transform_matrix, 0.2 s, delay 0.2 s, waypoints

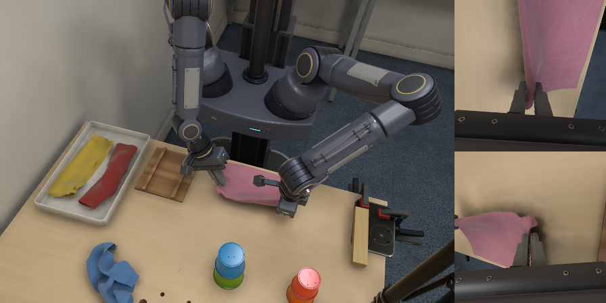R 382 16 32, 1 46 -89, 0 -89 -46, 3. L 399 218 38, -27 0 -96, -96 0 27, 11. Base. Camera 1049 193 988, -63 -16 -76, -31 95 6
right matrix: 1.000 0.002 0.008 0.382 -0.002 -0.886 0.464 0.016 0.008 -0.464 -0.886 0.032; gripper: 0.003
left matrix: -0.002 -0.963 -0.270 0.399 -1.000 0.001 0.002 0.218 -0.002 0.270 -0.963 0.038; gripper: 0.011
base: 0.000 0.000 0.000

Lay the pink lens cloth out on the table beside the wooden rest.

right matrix: 0.998 0.019 0.054 0.430 -0.008 -0.883 0.470 0.015 0.057 -0.469 -0.881 0.030
left matrix: -0.003 -0.950 -0.312 0.452 -1.000 0.004 -0.004 0.217 0.005 0.312 -0.950 0.035; gripper: 0.008
base: 0.000 -0.001 0.000
